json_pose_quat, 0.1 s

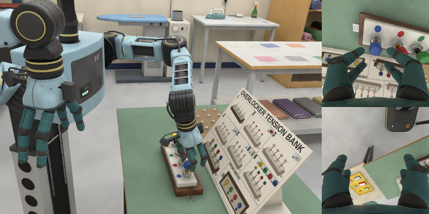R 260 -398 348, 0 0 -100, 0 100 0, 112, tips 19 -66 131, 19 66 131, -19 66 131, -19 -66 131. L 487 -31 103, 21 16 -97, -62 78 0, 45, tips 19 31 131, 19 -30 131, -19 -29 131, -19 29 131. Base. Camera 578 -807 660, -23 87 -44, 96 28 5
{"right": {"position": [0.260, -0.398, 0.348], "rotation": [0.001, 0.000, -1.000, -0.001], "gripper": 0.112, "thumb": [0.019, -0.066, 0.131], "index": [0.019, 0.066, 0.131], "middle": [-0.019, 0.066, 0.131], "ring": [-0.019, -0.066, 0.131]}, "left": {"position": [0.487, -0.031, 0.103], "rotation": [0.124, -0.327, 0.936, 0.041], "gripper": 0.045, "thumb": [0.019, 0.031, 0.131], "index": [0.019, -0.030, 0.131], "middle": [-0.019, -0.029, 0.131], "ring": [-0.019, 0.029, 0.131]}, "base": [0.000, 0.000, 0.000]}

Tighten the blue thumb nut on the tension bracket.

{"right": {"rotation": [0.000, 0.000, -1.000, -0.001]}, "left": {"position": [0.485, -0.030, 0.127], "gripper": 0.068, "thumb": [0.018, 0.043, 0.131], "index": [0.019, -0.043, 0.131], "middle": [-0.019, -0.042, 0.131], "ring": [-0.019, 0.042, 0.131]}}
